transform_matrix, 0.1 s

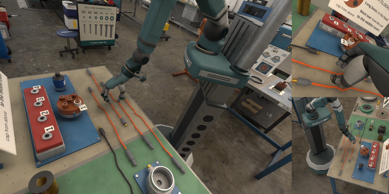R 456 286 921, -10 11 -99, 93 36 -5, 28, tips 16 27 123, 21 68 124, 4 71 125. Base. Camera 356 800 1403, -6 -77 -63, -97 -10 21
matrix: -0.354 0.930 -0.102 0.456 0.924 0.365 0.115 0.286 0.144 -0.053 -0.988 0.921; gripper: 0.028; thumb: 0.016 0.027 0.123; index: 0.021 0.068 0.124; middle: 0.004 0.071 0.125
base: 0.000 0.000 0.000

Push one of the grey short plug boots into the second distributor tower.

matrix: -0.526 0.850 -0.034 0.440 0.849 0.527 0.048 0.301 0.059 -0.003 -0.998 0.897; thumb: 0.015 0.027 0.123; index: 0.021 0.068 0.125; middle: 0.004 0.071 0.126
base: 0.000 0.000 -0.001
